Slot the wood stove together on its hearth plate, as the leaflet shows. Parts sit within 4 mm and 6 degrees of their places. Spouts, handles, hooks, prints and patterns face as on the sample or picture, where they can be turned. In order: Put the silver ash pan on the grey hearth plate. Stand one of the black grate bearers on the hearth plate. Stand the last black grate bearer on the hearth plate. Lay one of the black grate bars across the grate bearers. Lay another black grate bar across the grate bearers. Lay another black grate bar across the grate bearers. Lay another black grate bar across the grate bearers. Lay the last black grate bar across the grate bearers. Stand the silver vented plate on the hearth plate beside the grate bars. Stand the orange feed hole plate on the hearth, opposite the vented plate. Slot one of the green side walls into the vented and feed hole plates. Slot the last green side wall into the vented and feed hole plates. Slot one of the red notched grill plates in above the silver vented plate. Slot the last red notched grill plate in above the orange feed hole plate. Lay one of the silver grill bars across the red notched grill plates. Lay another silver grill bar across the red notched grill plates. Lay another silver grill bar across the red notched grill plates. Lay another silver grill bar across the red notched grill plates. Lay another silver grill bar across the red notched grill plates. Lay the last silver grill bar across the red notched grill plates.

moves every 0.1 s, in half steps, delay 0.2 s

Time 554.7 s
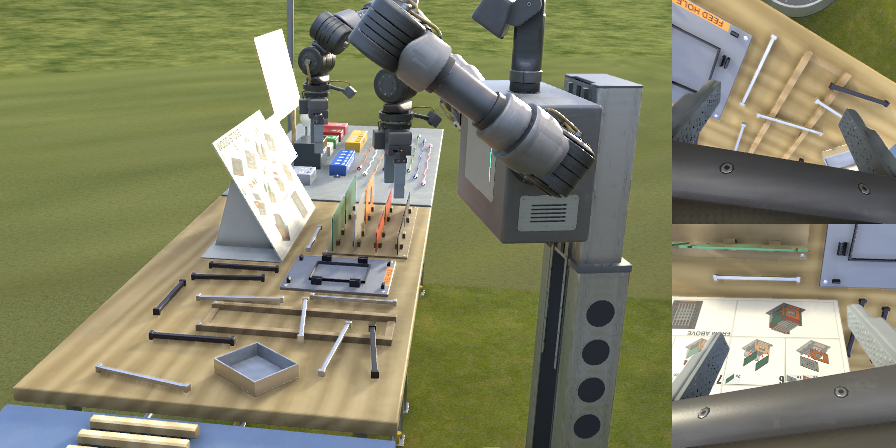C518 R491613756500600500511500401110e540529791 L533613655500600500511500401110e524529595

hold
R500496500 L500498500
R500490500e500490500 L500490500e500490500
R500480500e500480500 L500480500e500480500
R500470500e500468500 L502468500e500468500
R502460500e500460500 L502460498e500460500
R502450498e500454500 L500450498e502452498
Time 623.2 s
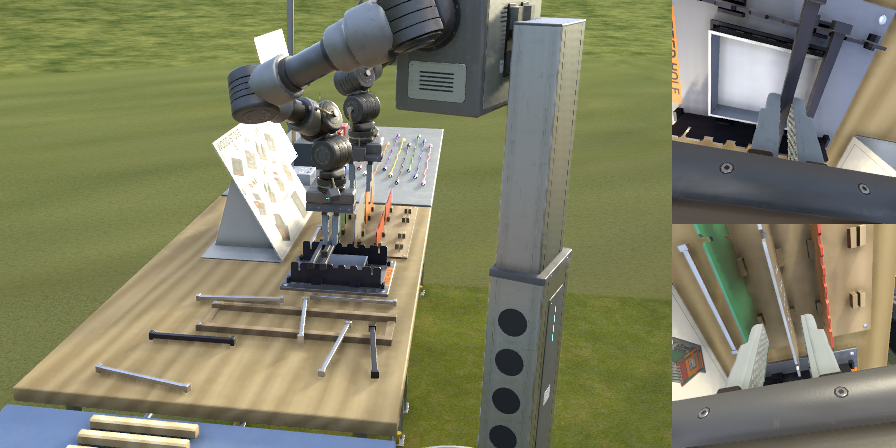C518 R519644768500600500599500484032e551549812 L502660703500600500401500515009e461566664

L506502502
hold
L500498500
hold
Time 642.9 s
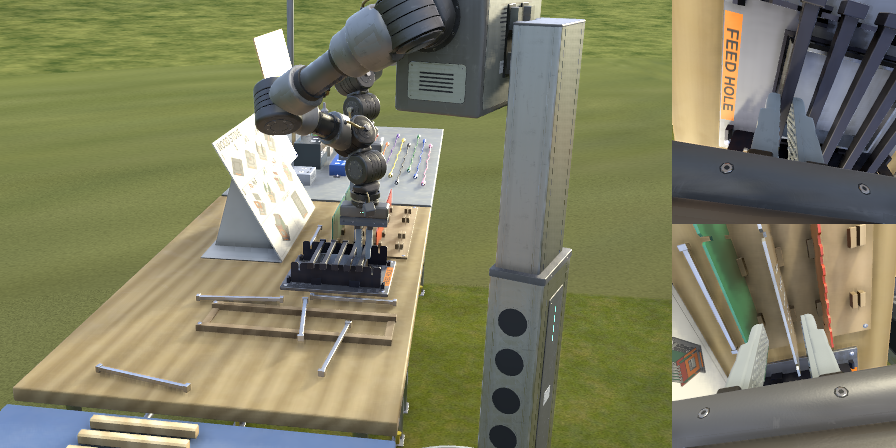C518 R519644768500600500599500484032e551549812 L520668702500600500401500516009e473573673

hold
L500502500500498500510
L500502500500498500507
L500502500
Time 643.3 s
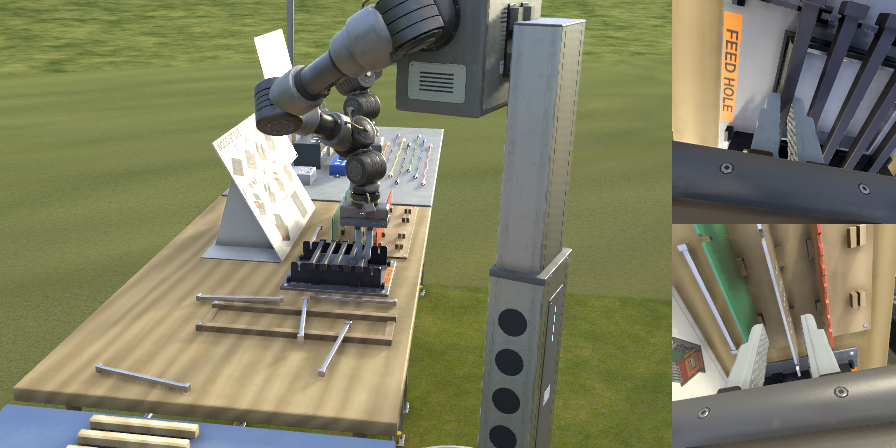C518 R519644768500600500599500484032e551549812 L520668702500600500401500516009e473573674

hold
hold
hold
R500514500500500500493 L500482500
R500530500500500500487 L500462498500502500500
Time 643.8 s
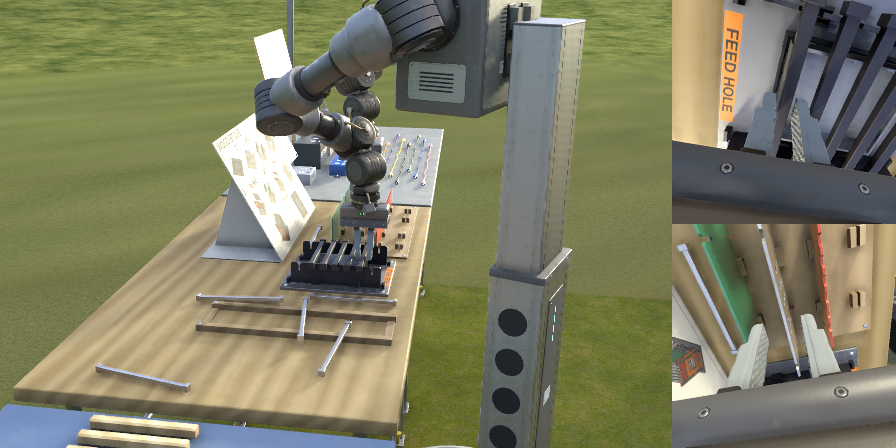C518 R519644768500600500599500484032e551549812 L520668702500600500401500515016e473574673

R500546498 L495450484500512500500
R500550498 L488450467500522500503
R500544500 L481460451500530500500e465466482
R498532500 L479476441500536500504e465474474
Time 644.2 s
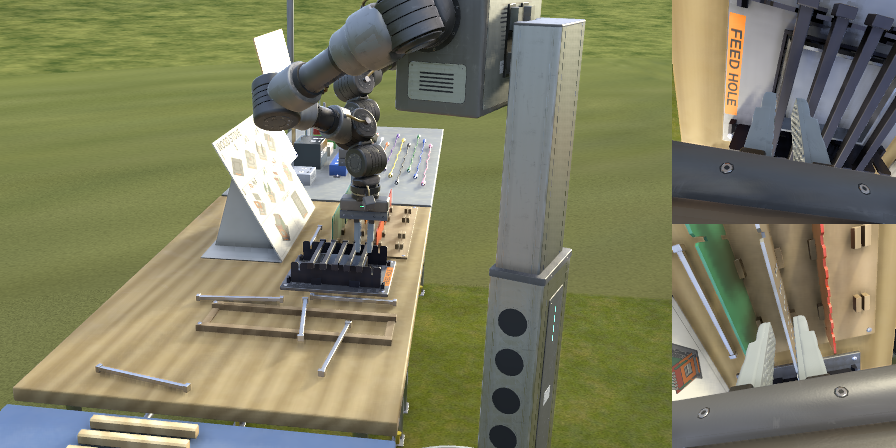C518 R519649768500600500599500485019e551553811 L520662701500600500402500518016e471570674

R500522498 L479486437500540500500e466482468
R500516498500500500481 L479488437500540500500
R500510500 L479488437498540500500
L479488437498540500503
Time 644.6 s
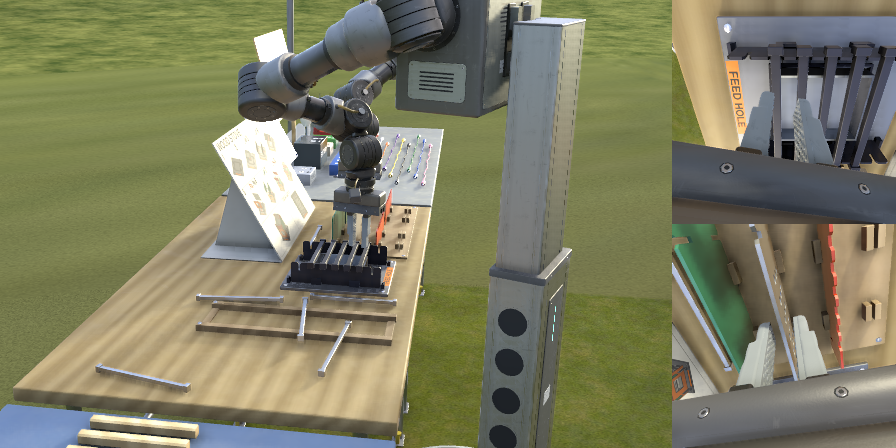C518 R519657768500600500599500484019e552557809 L516656690500600500409500540020e464565669

L479488437500540500500
L479490437500540500500
L479490439500538500500
L479490439498540500504
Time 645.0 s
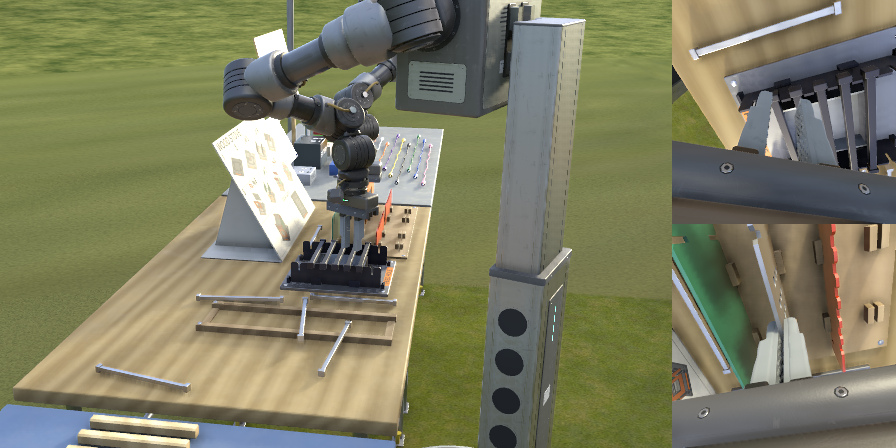C518 R519658768500600500599500485003e552558809 L512654678500600500424500565023e458563660

L479488437498540500500
L479488437500540500500e475486441
L479488437500538500500
L479490439500538500503
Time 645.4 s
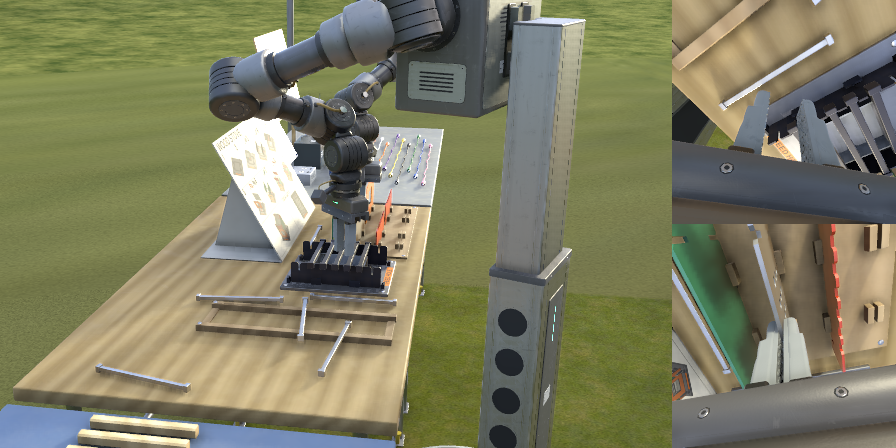C518 R519658768500600500599500485003e552558809 L508652665500600500445500583027e452561650

L479490437500540500500
L479490437500540500500
L479488437500540500500
L479488439500540500503
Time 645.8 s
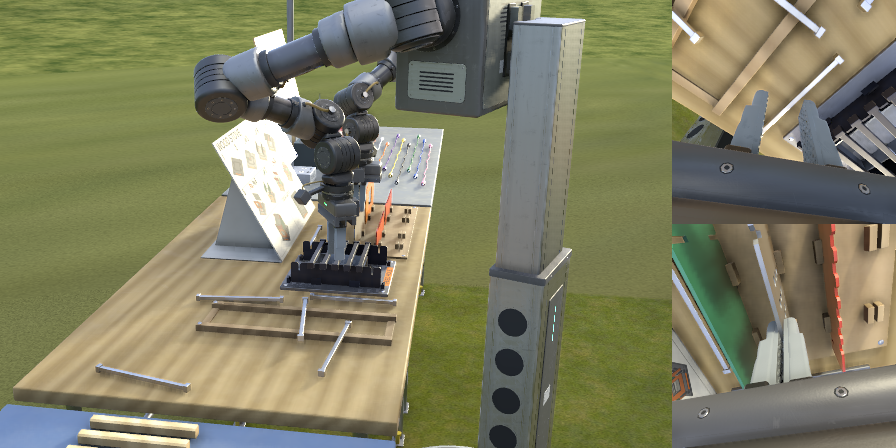C518 R519658768500600500599500485003e552558809 L503649653500600500469500595030e448559635

L479488439500540500500
L481490441498538500500
L481490449500534500500
L486492461500526500500
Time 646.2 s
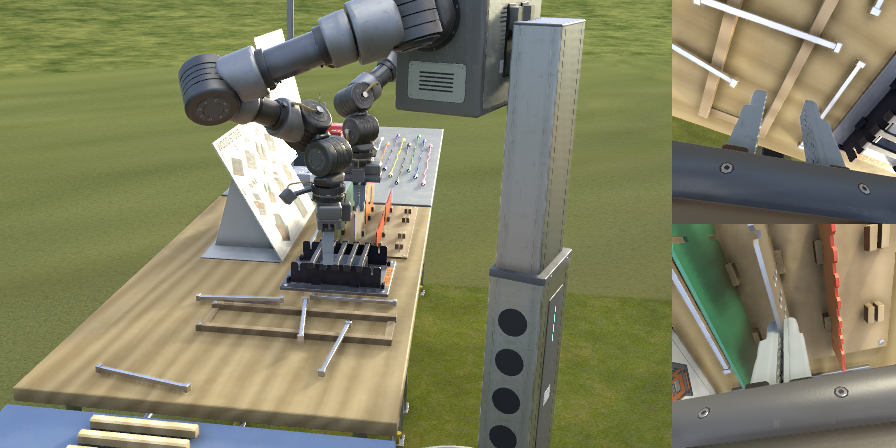C518 R519658768500600500599500484003e552558809 L499647640500600500497500600033e446556614

L493496476500516500500
hold
hold
hold
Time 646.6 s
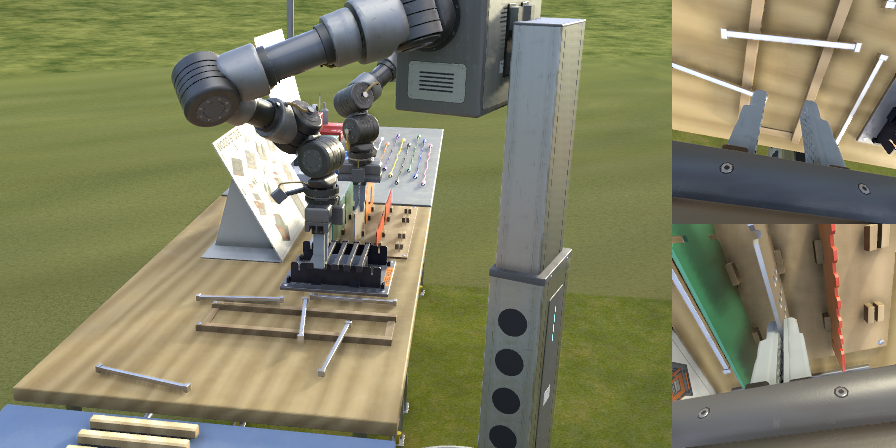C518 R519658767500600500599500484003e552558809 L496646632500600500515500599033e447554599

hold
R502480500
R500460498
R491436484
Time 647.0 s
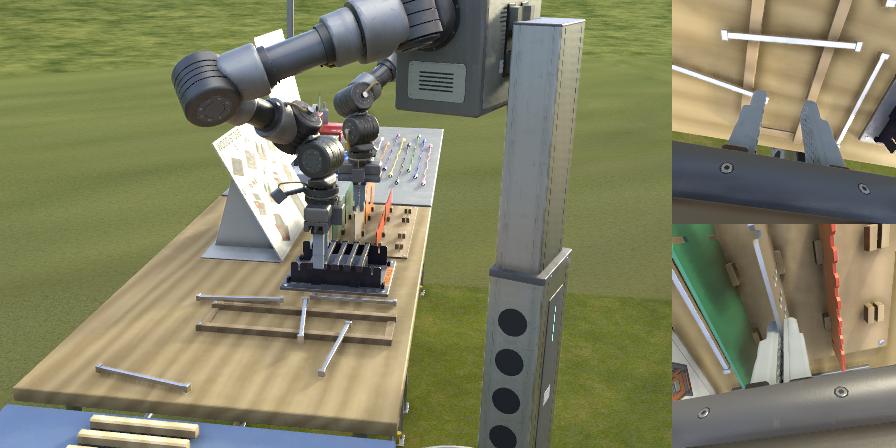C518 R519658768500600500599500484003e552558809 L496646632500600500516500599033e448554598

R480420465
R467412444e435438477 L500500498
R458414430e416420462
R452422422e407416445
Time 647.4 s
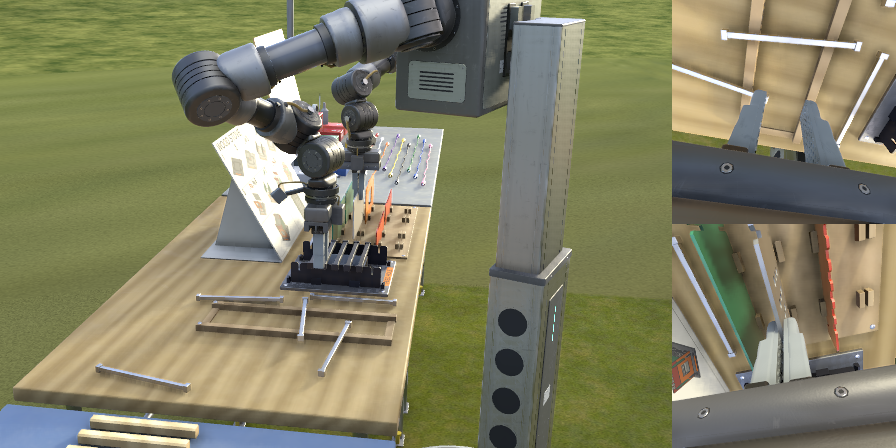C518 R517647765500600500599500484003e549552809 L496645632500600500516500599033e447554598

R449430415e412426437
R447450407e420456426
R445468401e421468412
R442484399e425474402
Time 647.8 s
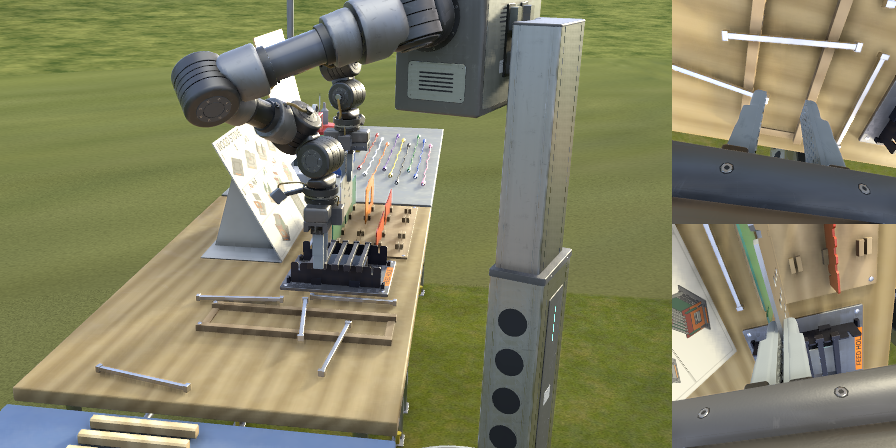C518 R510633752501600500599499484002e532537799 L496646632500600500516500599033e448554598

R438494397e432484398
R440512397e444506399
R445528403e457528402
R453544416e467540408
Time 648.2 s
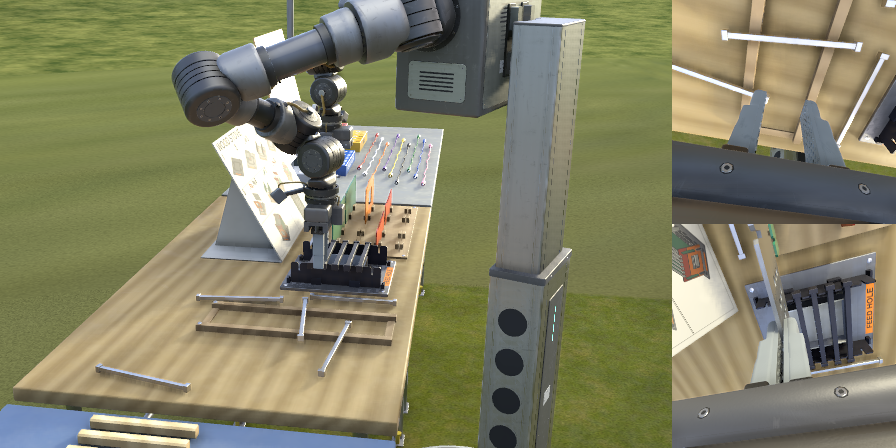C518 R497628730501600500599499484002e517532780 L496646632500600500516500599033e448554598

R462552432e480554421
R475548453e491550444
R484536469e496536462
R491518486e499514484
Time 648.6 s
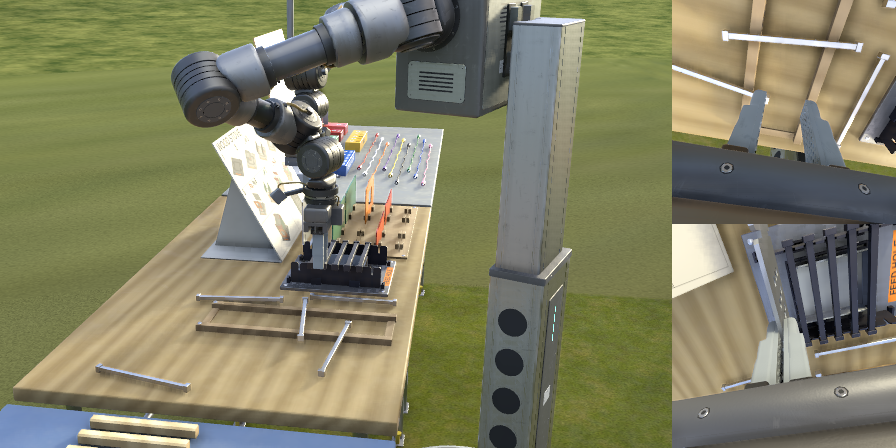C518 R487636712501600500599499484002e510540761 L496646631500600500516500599033e448554598

Re500504496
hold
hold
hold
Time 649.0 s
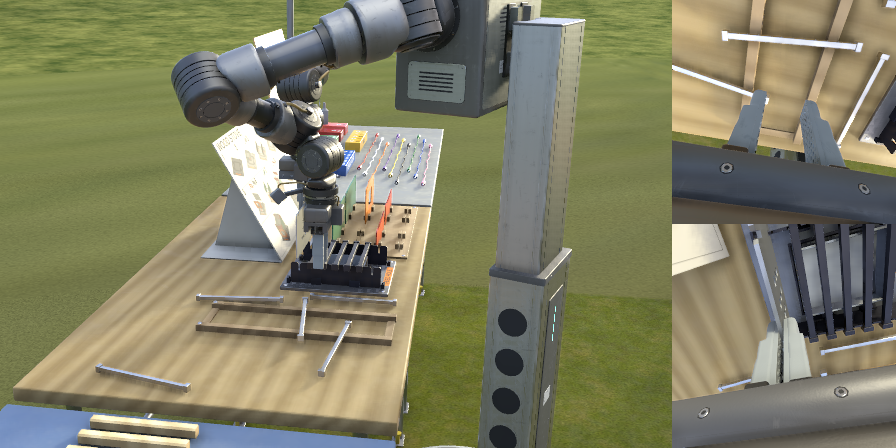C518 R485642708501600500599499484002e509545756 L496646631500600500516500599033e448554598

R502510502
R502522502
R504530502
R502530500
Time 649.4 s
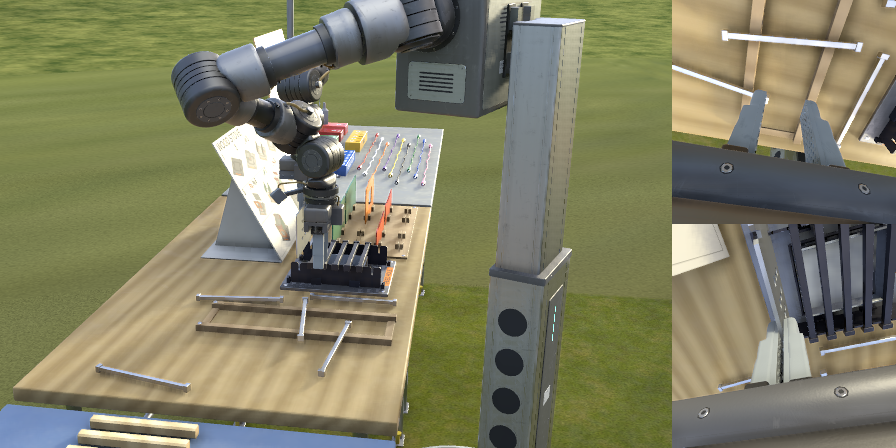C518 R485642708500600500599500484002e509545756 L496646631500600500516500599033e447554598

R502530498
R502530500500500500500
R500530500
R500528500
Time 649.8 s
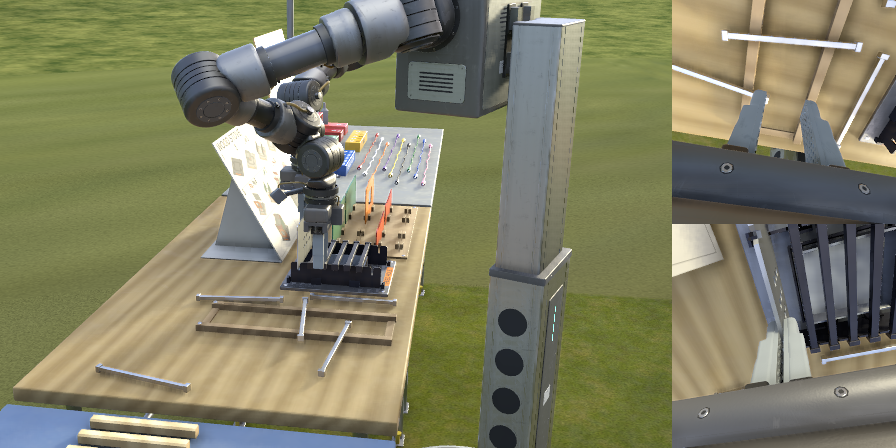C518 R485649708500600500599500485003e510550755 L496646632500600500516500599033e447554598

R502524500
R502518502
hold
hold
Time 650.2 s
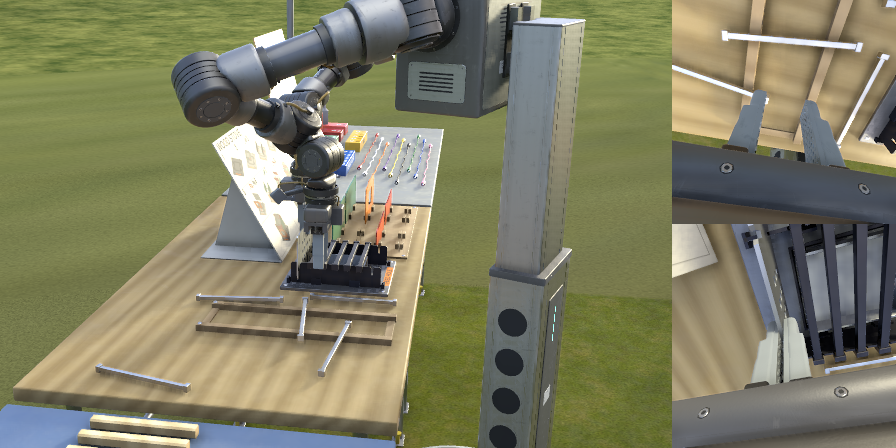C518 R485655708500600500599500485003e511554753 L496646632500600500516500599033e447554598

R500498500500500500500
hold
hold
R502500500500500500516
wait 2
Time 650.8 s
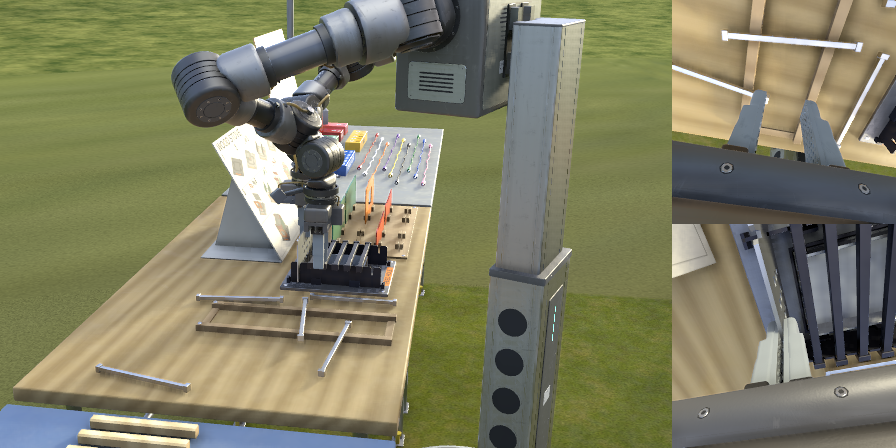C518 R485656708500600500599500485002e511555753 L496646632500600500516500599033e447554598

hold
hold
hold
hold
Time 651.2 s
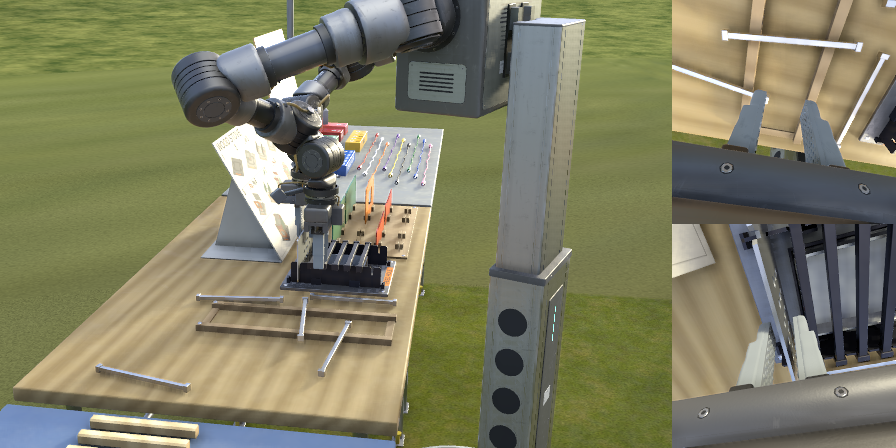C518 R486656708500600500599500485018e511555753 L496646631500600500516500599033e447554598

R500500500
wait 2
R500482500
R500460502e493468510
R505444514e493454526
R512442531
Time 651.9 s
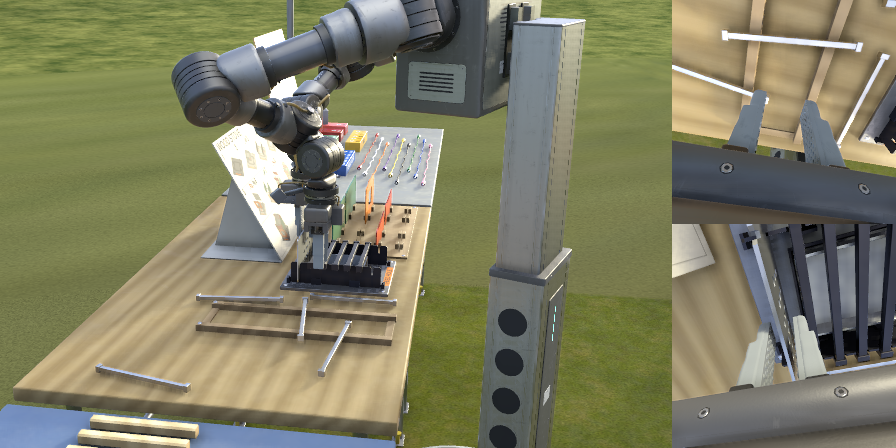C518 R486655708500600500599500485018e511555753 L496646631500600500516500599033e447554598

R523458563
R533480590500500500503
R542496608
R542498612500500500504
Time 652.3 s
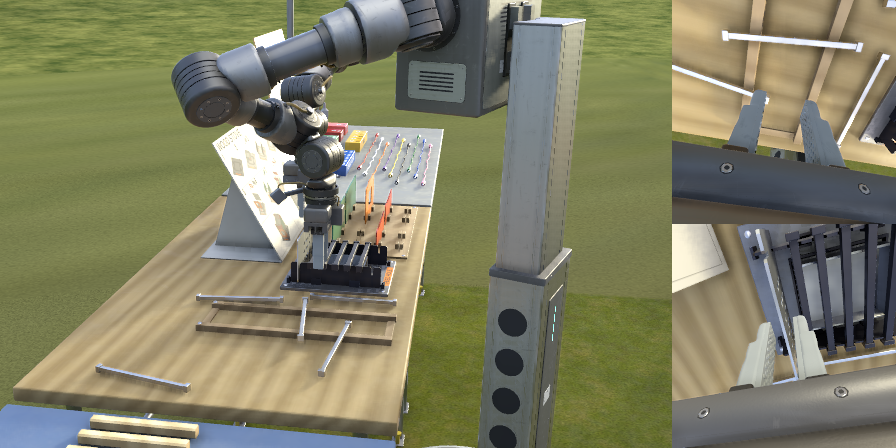C518 R488645714500600500599500485018e511546762 L496646631500600500516500599033e448554598

R544500612e549484595
R544500612
R544500610500500498500
R542500612500500498503
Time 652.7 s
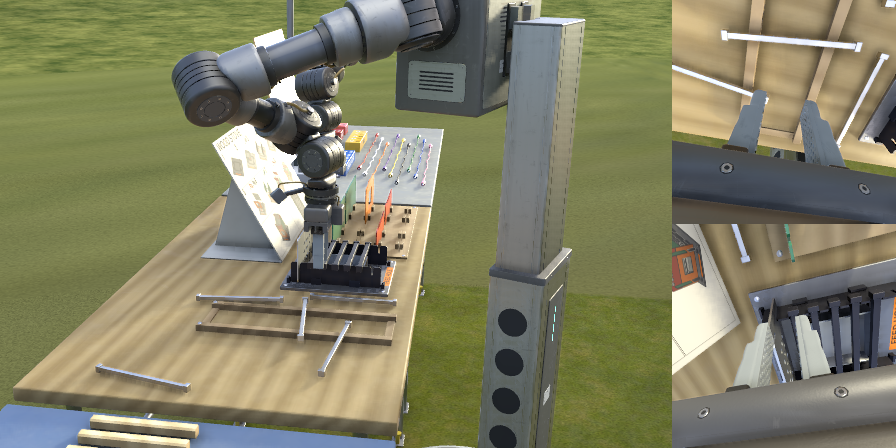C518 R496644736499600500599501485022e520544783 L496646632500600500516500599033e448554598

R544500614
R542500614e574480576
R544500612e576478570
R542500612e575478562
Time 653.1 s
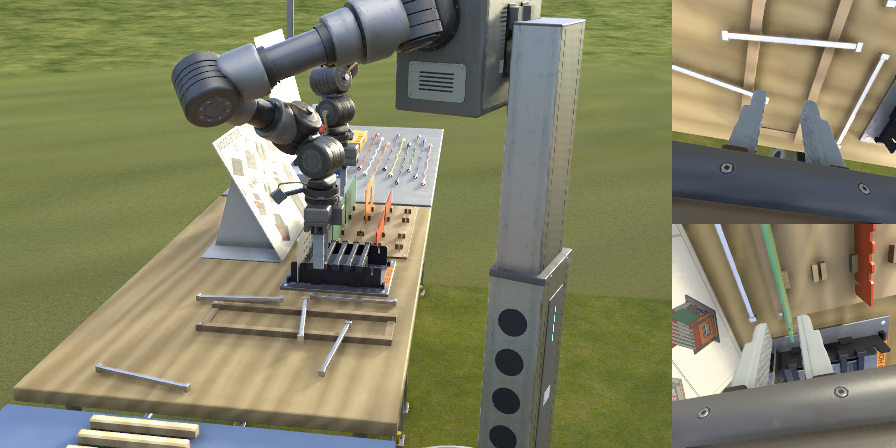C518 R504644759500600500599500485025e533541800 L496646631500600500516500599033e448554598

R544500610
R542500612500502500504
R542500610
R542500614500500500505
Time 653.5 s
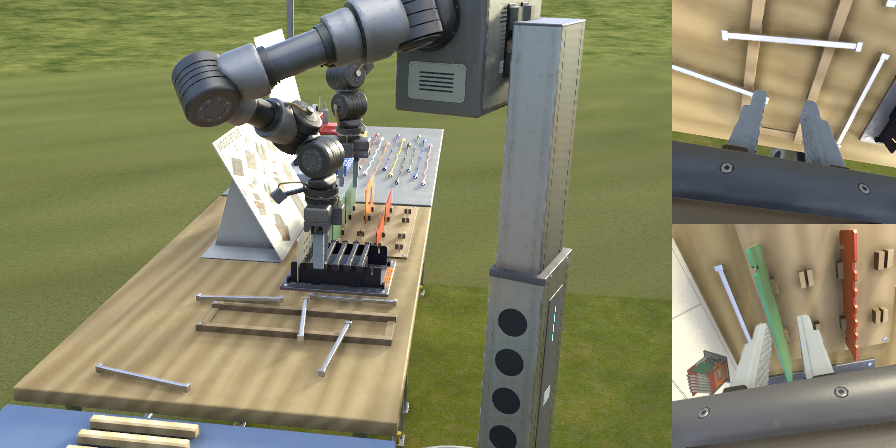C518 R512644781500600500599500485025e549537813 L496646631500600500516500599033e448554598

R544500612
R544500612
R540500602e561502521
R535498590e553508515
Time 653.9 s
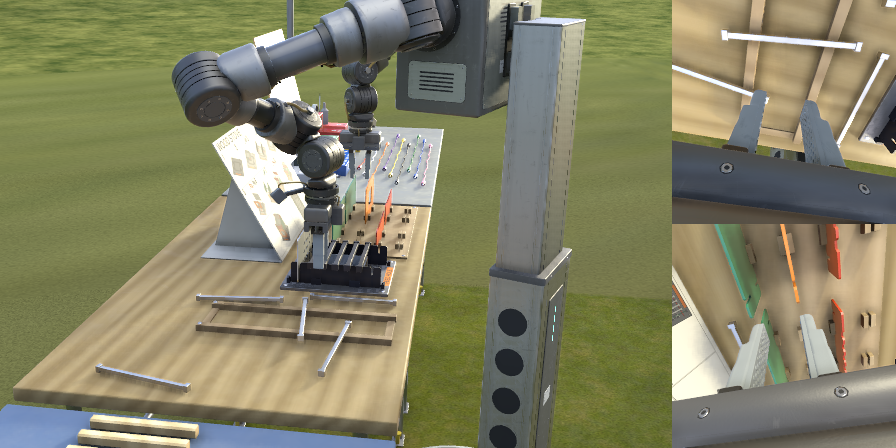C518 R521644804500600499599500485030e564535822 L496646632500600500516500599033e448554598

R528500571
R519500549
R507500524
hold
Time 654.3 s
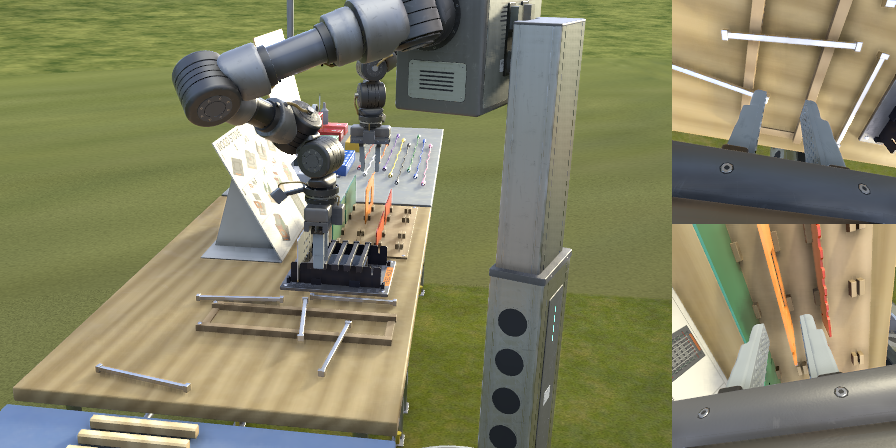C518 R528644823500600499599500485030e575536825 L496645632500600500516500599033e448553598

hold
hold
hold
R500514500500500500494
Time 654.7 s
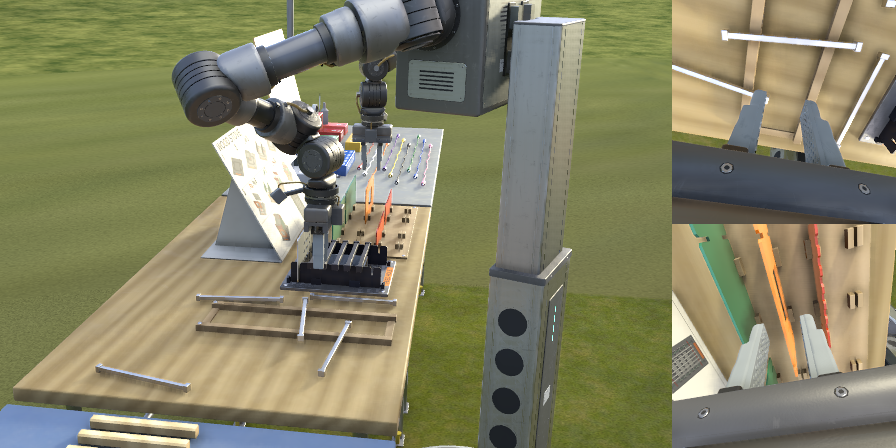C518 R529644826500600499599500485030e576536825 L496646632500600500516500599033e448553598

R498530500500500500489
R498546498
R496552498
R498546498
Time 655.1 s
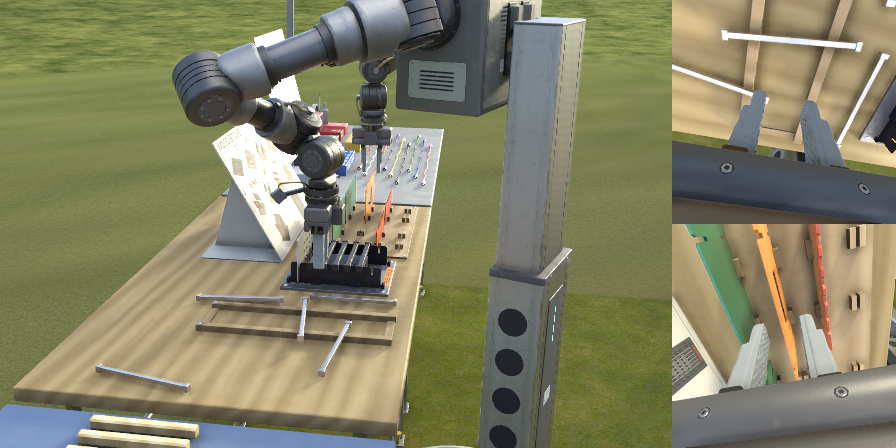C518 R528647826500600499599500485024e575537825 L496646632500600500516500599033e448553598

R500532500
R500522500
R500518500
R500510500
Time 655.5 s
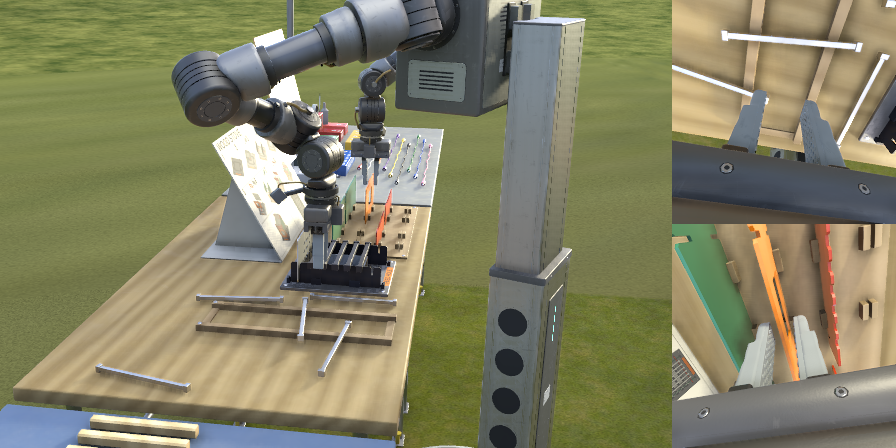C518 R528656825500600499599500485019e572543823 L496646632500600500516500599033e448553598

hold
hold
R502500500500502500481
hold
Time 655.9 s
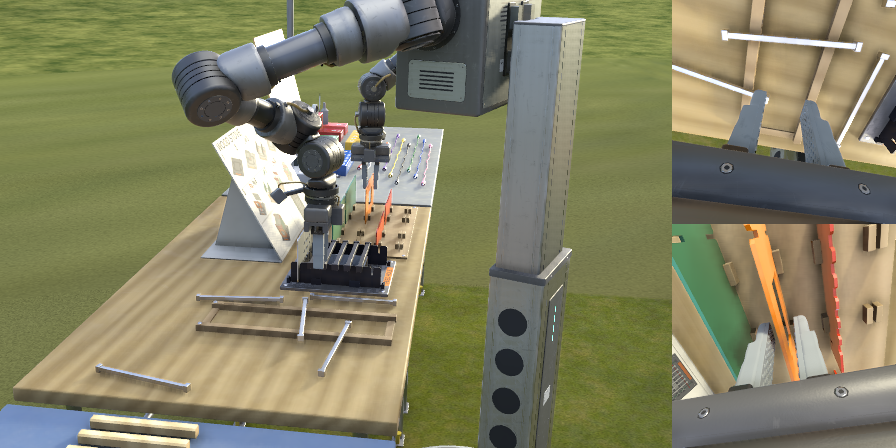C518 R528658825500600499599500485019e572545822 L496646632500600500516500599033e448553598

R500500500
hold
hold
hold
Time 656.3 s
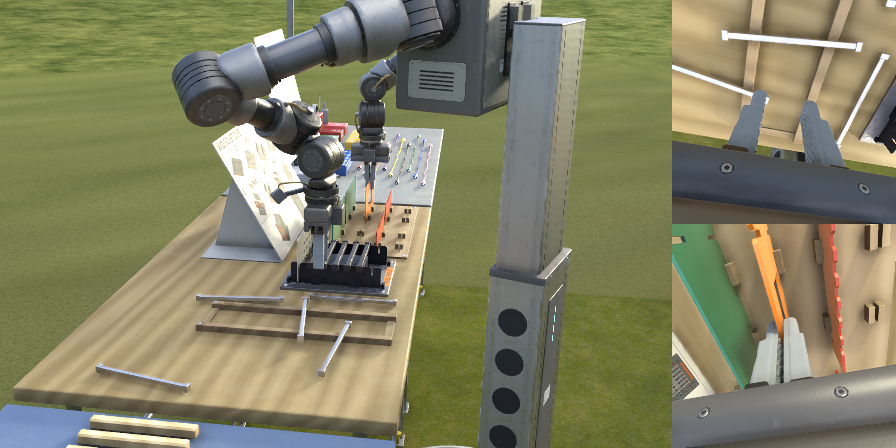C518 R527658826500600500599500484003e572545822 L496646632500600500516500599033e448553598

R504482500
R504462496
R501446474
R499442444
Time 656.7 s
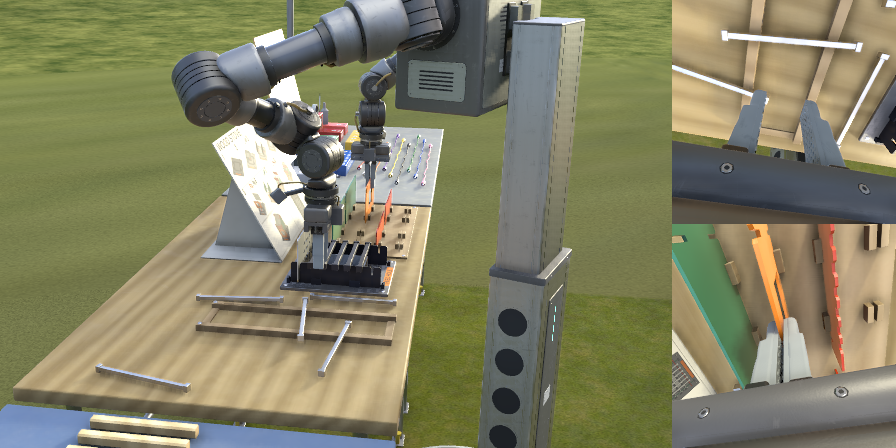C518 R528657826499600499599501485003e572545823 L496646632500600500516500599033e448553598

R497448412e494472504
R496458396e488480501
R496468386e476488495
R496472384
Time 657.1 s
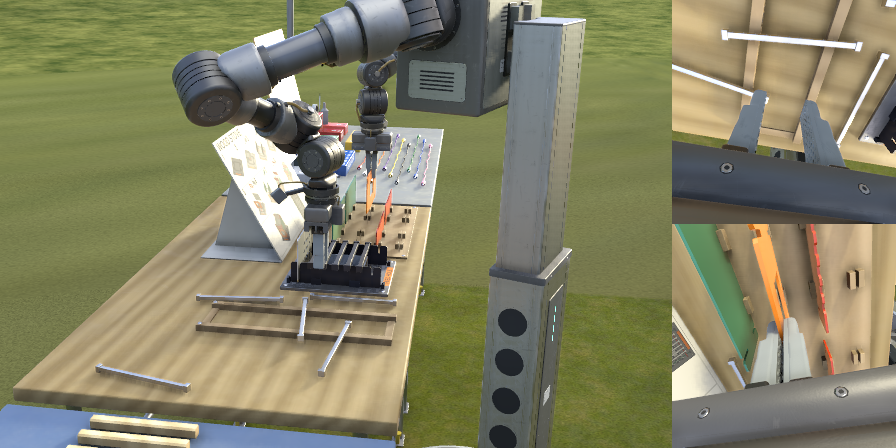C518 R528647814500600500599500484002e574539824 L496646632500600500516500599033e448553598

R496472384
R498472384
R498474384
R498476384500498500500e424502466
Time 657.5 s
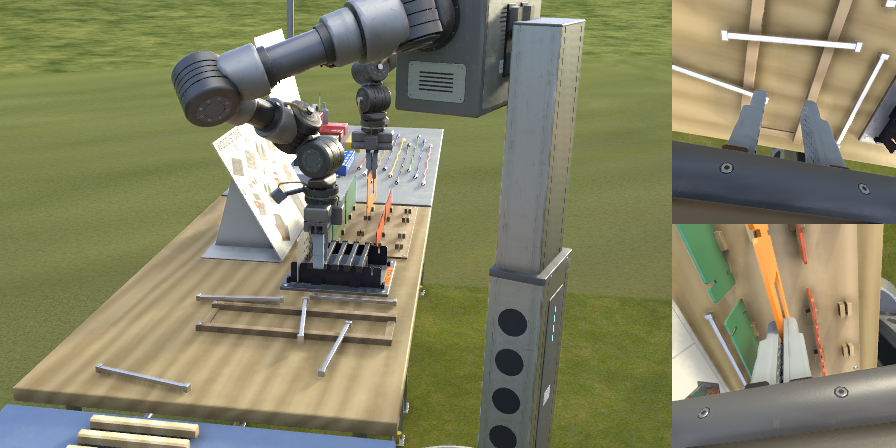C518 R528641791500600500599500484002e568538823 L496646632500600500516500599033e448554598

R498480384e416504458
R498486384e411512449
R498492382e406518437
R498496382e404520427
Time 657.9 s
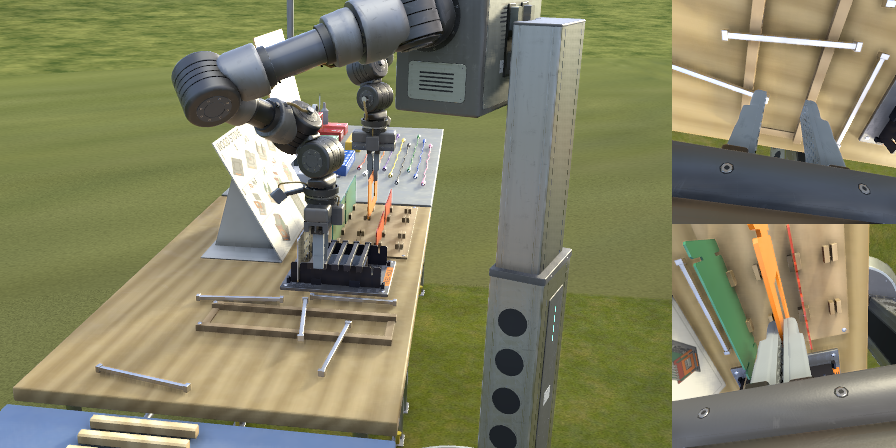C518 R528637767500600500599500485002e554538816 L496646632500600500516500599033e448554598

R498498384e405522413
R500498382e409522405
R498496382498500500500e408506389
R498496380e409494377
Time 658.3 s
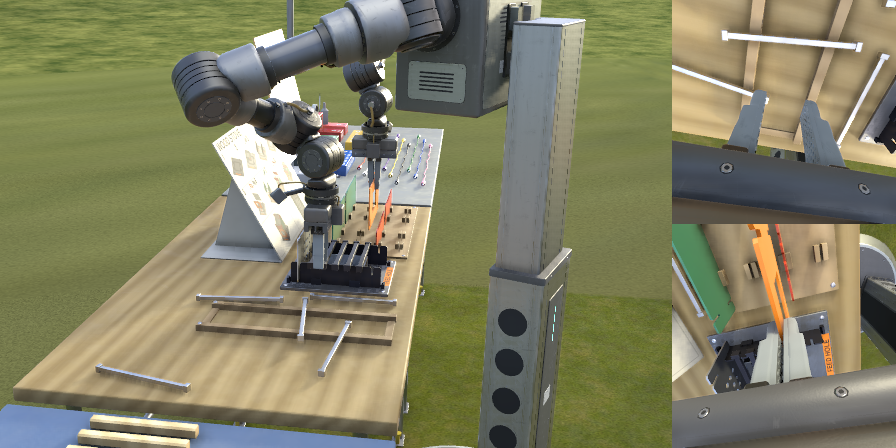C518 R527637744500600500599500485002e535543801 L496646632500600500516500599033e448554598

R498498382e421496374
R498500384e437506379
R500508394
R501516408
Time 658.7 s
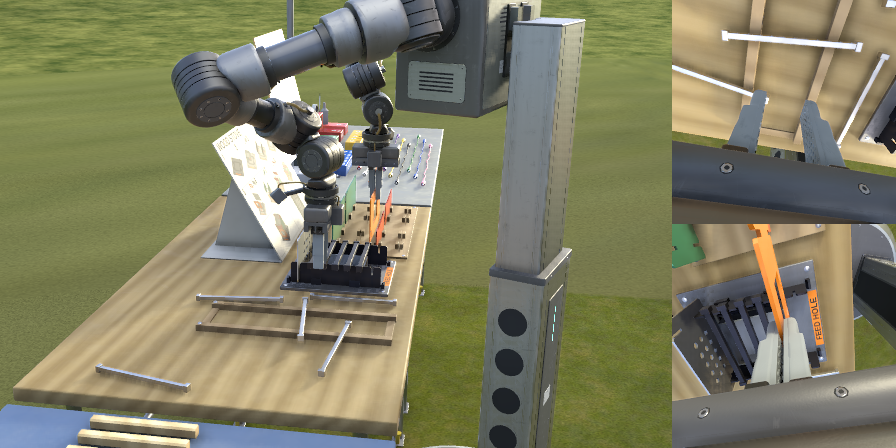C518 R527637720500600500599500484002e517544778 L496646631500600500516500599033e448554598

R500520432
R500516454
R501508478
hold
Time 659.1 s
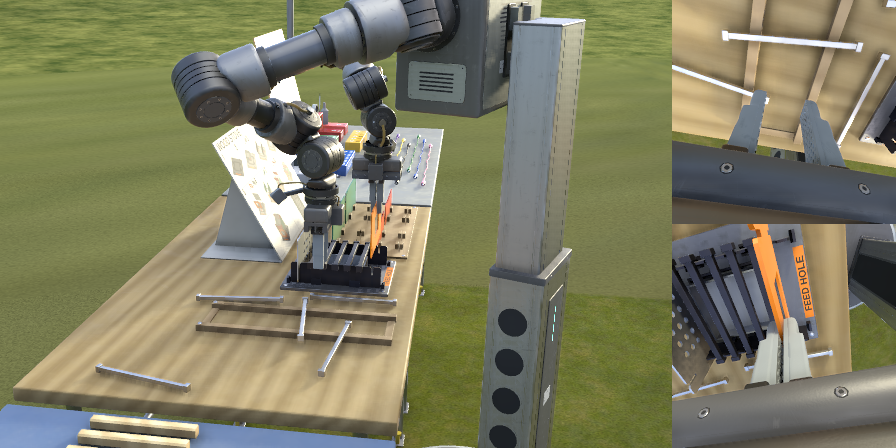C518 R527640703500600500599500484002e510548758 L496646631500600500516500599033e448554598

hold
hold
hold
R500512500
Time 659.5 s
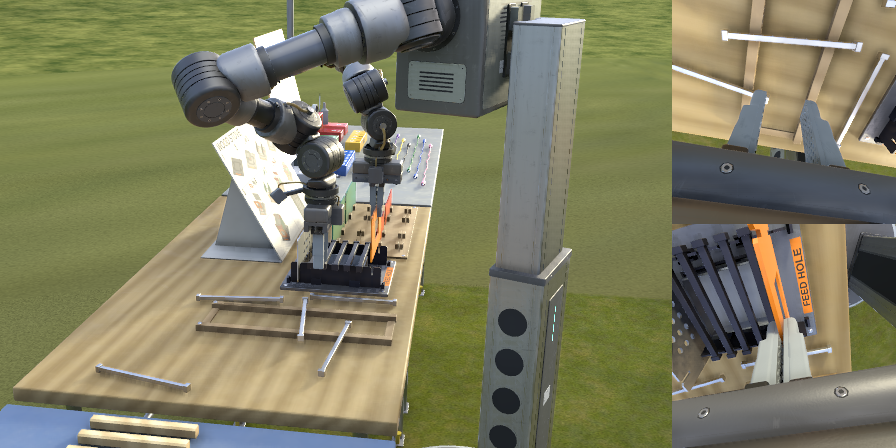C518 R527641701500600499599500485002e510550755 L496646632500600500516500599033e448554598

R502524500
R502532500
R500532500
R502532502
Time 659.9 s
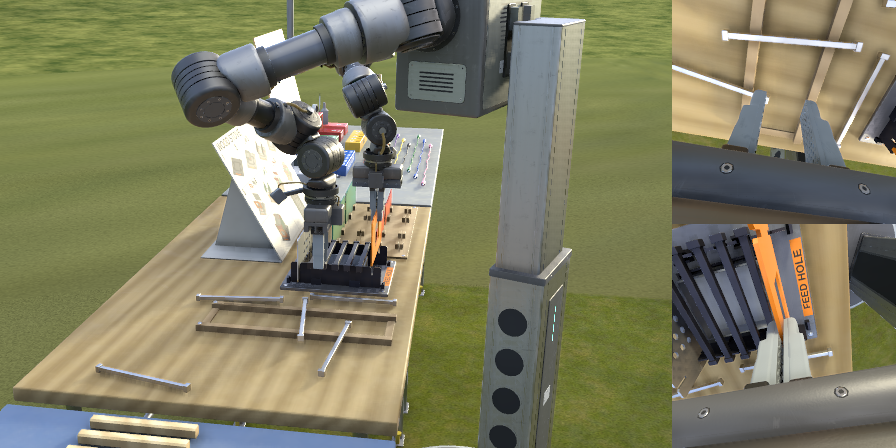C518 R527645701500600500599500485002e511552755 L496646631500600500516500599033e448554598

R502532502
R500532500
R500530500
R500526500
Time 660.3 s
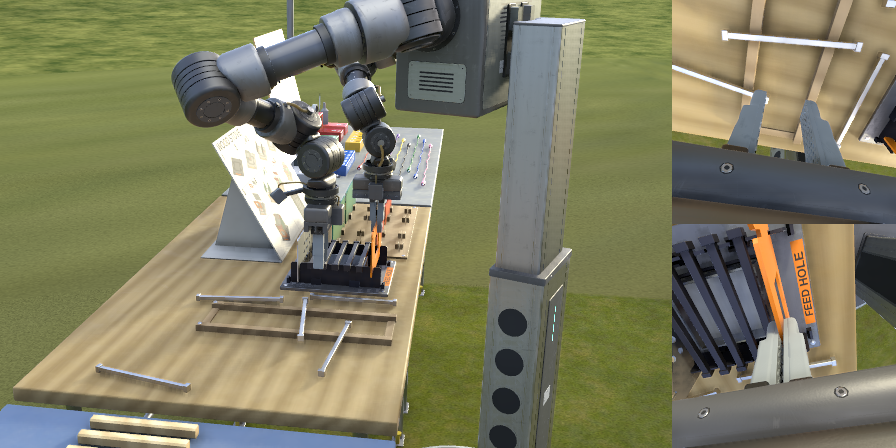C518 R527652701500600499599500485002e513558756 L496646632500600500516500599033e448554598

R502520500
R500510500
hold
R500500500500500500500
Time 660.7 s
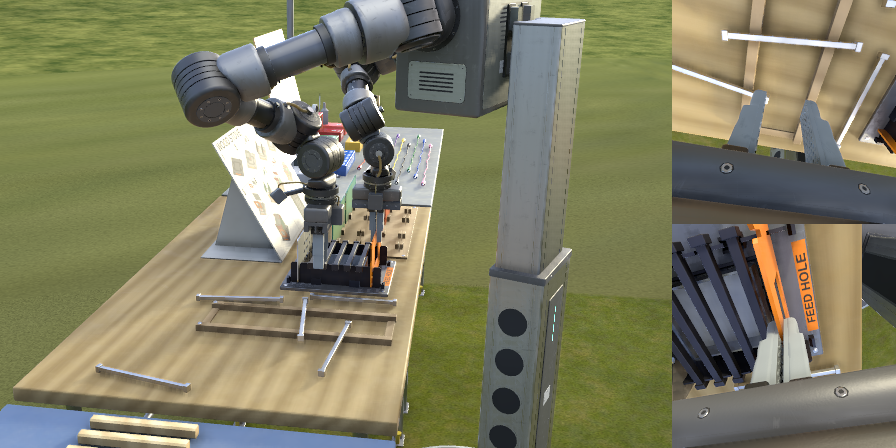C518 R527657701500600500599500484002e515562756 L496646632500600500516500599033e448554598

hold
hold
hold
R502502500500500500516
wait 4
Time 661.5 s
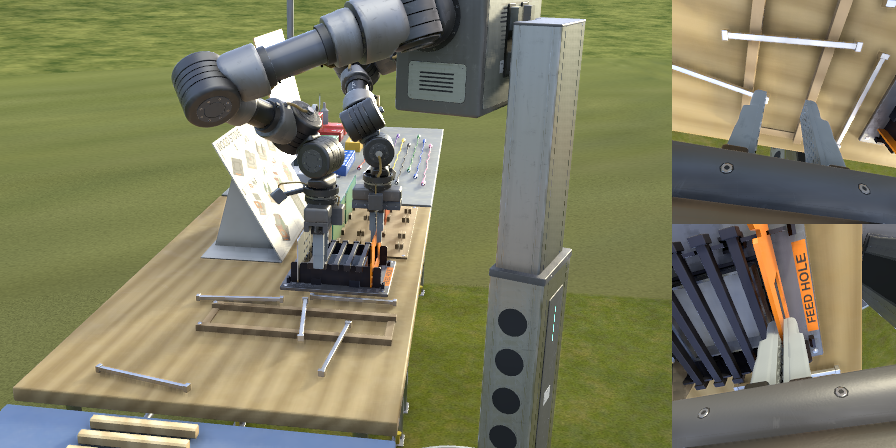C518 R527657701500600500599500485007e515562756 L496646631500600500516500599033e448554598

hold
hold
hold
R500482500
